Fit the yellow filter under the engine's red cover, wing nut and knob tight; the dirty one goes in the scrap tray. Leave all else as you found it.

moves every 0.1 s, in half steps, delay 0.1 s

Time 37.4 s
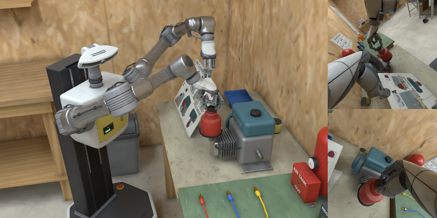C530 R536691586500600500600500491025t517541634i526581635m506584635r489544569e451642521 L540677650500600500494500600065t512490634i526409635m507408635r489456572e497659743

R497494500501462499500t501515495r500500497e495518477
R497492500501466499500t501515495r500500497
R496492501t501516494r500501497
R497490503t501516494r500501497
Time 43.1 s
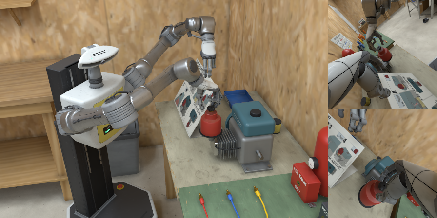C530 R536689587500600500595500531042t514523634i526579635m507583636r489543571e450649514 L540677650500600500494500600065t512490634i526409635m507408635r489456572e497659742

R497502497499536499500
R496502496499530499500m499495499
R496504496500528500500
R496504499500528500500m499494498e505484523
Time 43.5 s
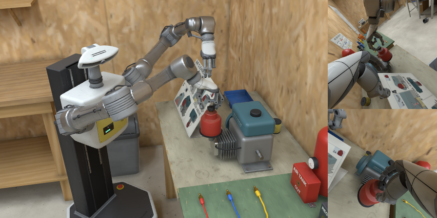C530 R536689587500600500600500504042t514523634i526579635m507584636r489543571e450644518 L540677650500600500494500600065t512490634i526409635m507408635r489456572e497659742

R494504500499522501500m499494498
Rm499494498
R493500499500504500500m499493499
hold
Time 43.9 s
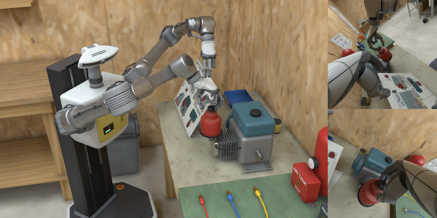C530 R536690587500600500600500491042t514523634i526579635m506583635r489543571e451641521 L540677651500600500494500600065t512490634i526409635m507408635r489456572e497659742

Ri500499500m500492499
hold
Ri500499500m500494499
Rm500498500
Rt500505499i499497499m500497499r500500499
Rt501511498i499494499m500494499r500500497
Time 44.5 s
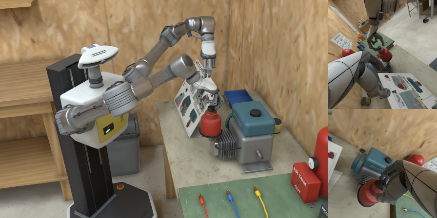C530 R536690587500600500600500491042t514523634i526580635m506584635r489543571e451641521 L540677650500600500494500600065t512490634i526409635m507408635r489456572e497659742

Rt501516497i499491499m500490498r500500497
Rt500512497r500500497
R493500499t500508498i499491499m500489498r500500497
Rt499505499r500500497
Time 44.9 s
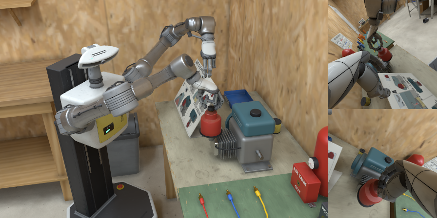C530 R537690587500600500600500491026t517537631i526578635m507582635r489543568e451641521 L540677651500600500494500600065t512490634i526409635m507408635r489456572e497659742

Rt499504499r500500497
R493500516t499502499m500491498r500501497
R493500538t498498501i499495499m500493499r500501497
R504500533t498496501i500498499m500494499r500501497
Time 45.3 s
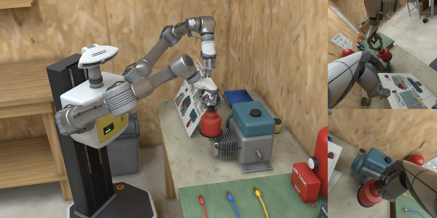C530 R537690587500600500600500490025t517538632i525576635m506582635r489544564e451641522 L540677650500600500494500600065t512490634i526409635m507408635r489456572e497659743

R521498499t498487503i501504501m500493500r500499506
R519500459m500495500
R505500451m500499500r500499506
R495498472r500500504
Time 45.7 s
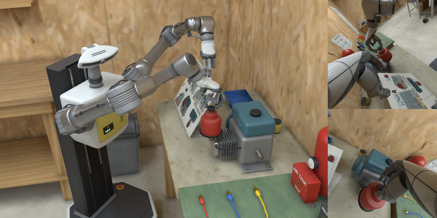C530 R540690588500600500600500491033t515527634i526576635m507576635r489543567e453642523 L540677651500600500494500600065t512490634i526409635m507408635r489456572e497659742

Rm500501500
hold
hold
hold
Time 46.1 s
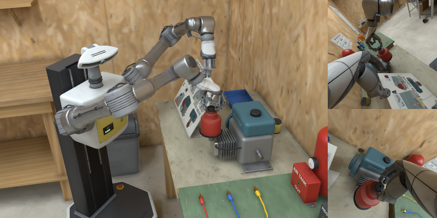C530 R540690584500600500600500491035t514525634i526576636m507576635r489543571e452643521 L540677651500600500494500600065t512490634i526409635m507408635r489456572e497659742

hold
R497498503
R496502530
R498504549
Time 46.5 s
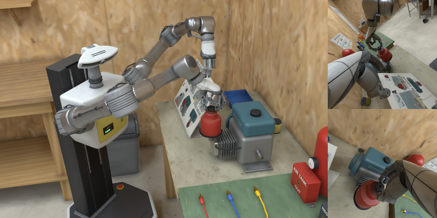C530 R540690585500600500600500491035t514524634i526576636m507576635r489543571e452643521 L540677650500600500494500600065t512490634i526409635m507408635r489456572e497659742

R515502524
R528500480
R512498444
R486498426
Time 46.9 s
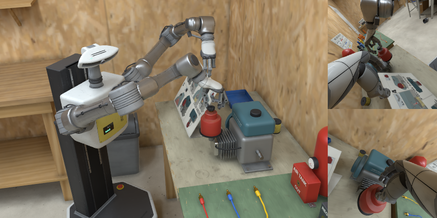C530 R543691589500600500600501491038t514522635i526576636m507576635r489543571e456644525 L540677651500600500494500600065t512490634i526409635m507408635r489456572e497659742

R467500443t502512499e468498456
R452500485e473488476
R456496532t500502500
R474496562t500499500
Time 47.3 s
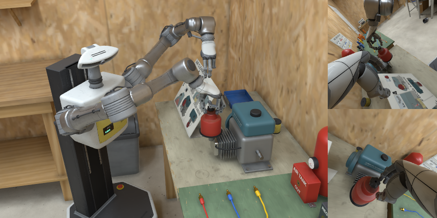C530 R537691579500600501600500491034t515526634i526576636m507576635r489543571e449643517 L540677650500600500495500600065t512490634i526409635m507408635r489456572e497659742

R504500569i500492499
R526502555i499487498
R537500514i499496499m501490498
R537498472i500501500
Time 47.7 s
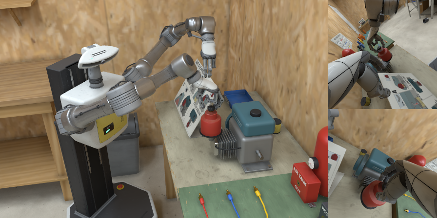C530 R538691592500600500600500491035t514525634i526575635m507578636r489543571e454642525 L540677651500600500494500600065t512490634i526409635m507408635r489456572e497659743

R520498441m500499500e493510479
R493498431m500501501
R469498443t502511499m500501500
R453500478t502509499m500501500
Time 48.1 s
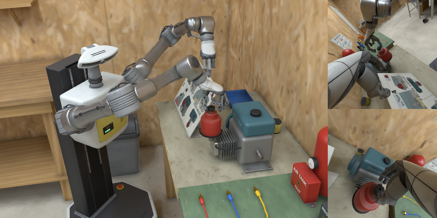C530 R542691582500600500600500491041t513519635i526576635m507575635r489543571e453644521 L539676651500600500494500600065t512490634i526409635m507408635r489456572e497659742

R455498525t500502500
R470496558
R501498569t500499500
R522500562i499487499
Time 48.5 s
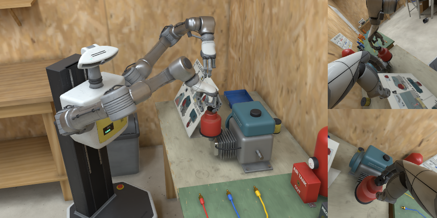C530 R535691584501600500599499490041t515526634i526587636m506580636r489543571e450642519 L540677650500600500494500600065t512490634i526409635m507408635r489456572e497659743

R535500524m501490498e529506538
R540498480i500499500m500496499
R523498444i500501500m500499500
R498500429m500501500
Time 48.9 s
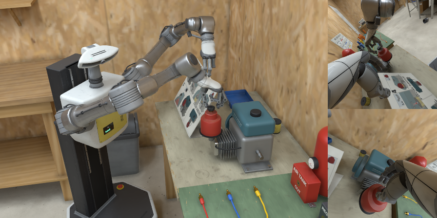C530 R542691590500600500600500491033t514526634i526574635m507575635r489543571e455643526 L540677651500600500494500600065t512490634i526409635m507408635r489456572e497659742

R474500436i500501500
R456502473t502510499
R455498519t500503500
R466496553t500500501e505480525
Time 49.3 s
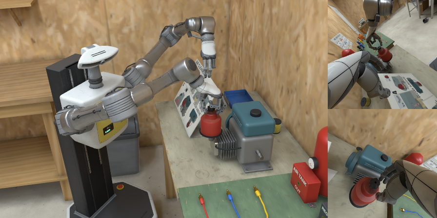C530 R538691579500600501600500491035t514525634i526576635m507576635r489543571e450644517 L540677650500600500495500600065t512490634i526409635m507408635r489456572e497659742

R494498568t500499500
R518500564t500499500i500487499m500498500
R534500531m500490499
R541496488i500499500m500494499
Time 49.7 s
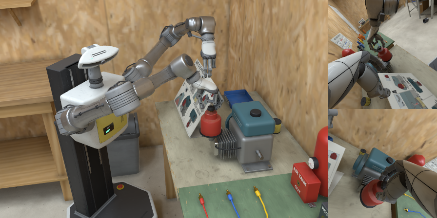C530 R537691591500600500600500490037t514526634i526577635m507580636r489543571e454642524 L540677651500600500494500600065t512490634i526409635m507408635r489456572e497659743

R527498448m500499500
R503500432
R478500435t501508499i500501500m500501500
R458500463t502512499e469494463
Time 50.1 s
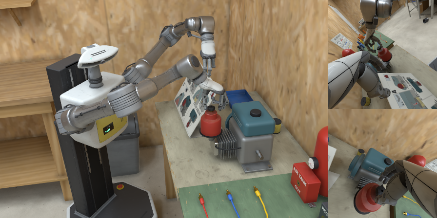C530 R542691584500600500600500490043t513516635i526575635m507575635r489543571e454645522 L539676651500600500494500600065t512490634i526409635m507408635r489456572e497659742

R453498510t501504500e482484490
R461496549t500500501
R490498566t500498500
R514500565i499487499
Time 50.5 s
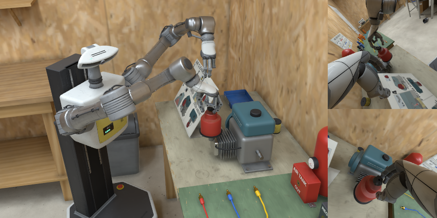C530 R535691583501600500600499490039t515526634i526587636m507576635r489543571e449642518 L540677650500600500494500600065t512490634i526409635m507408635r489456572e497659743

R531500540i499490499m501491499
R542498497i500498500m500492499
R531498455i500501500m500499500
R508500434i500502500
